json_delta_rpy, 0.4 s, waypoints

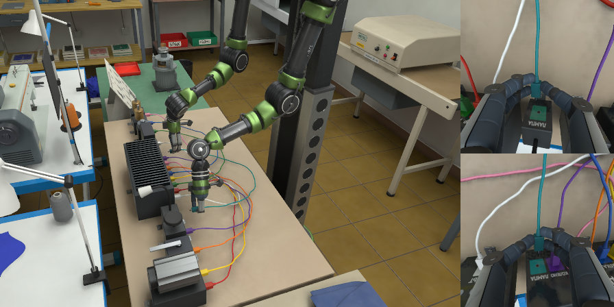R 448 -154 871, 7 15 -99, 9 98 15, 8, tips 0 -11 145, 12 12 146, -12 15 147. L 513 217 857, 2 -15 -99, 25 96 -14, 7, tips 0 12 144, 12 -11 147, -12 -14 147. Base. Camera 915 1071 1768, -43 -69 -58, -86 50 4

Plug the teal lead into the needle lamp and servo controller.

{"right": {"position": {"x": 14.1, "y": -3.6, "z": -4.0}, "grip": 0.00, "thumb": {"thumb_x": 0.0, "thumb_y": 20.3, "thumb_z": -9.7}, "index": {"index_x": 0.0, "index_y": -15.7, "index_z": -6.9}, "middle": {"middle_x": 0.0, "middle_y": -19.0, "middle_z": -7.9}}, "left": {"position": {"x": 14.4, "y": 0.9, "z": -4.0}, "grip": 0.00, "thumb": {"thumb_x": 0.0, "thumb_y": -19.0, "thumb_z": -9.5}, "index": {"index_x": 0.0, "index_y": 15.8, "index_z": -6.9}, "middle": {"middle_x": 0.0, "middle_y": 17.1, "middle_z": -7.1}}, "base": {"forward": -0.1, "left": 0.1, "turn_left": 0.0}}
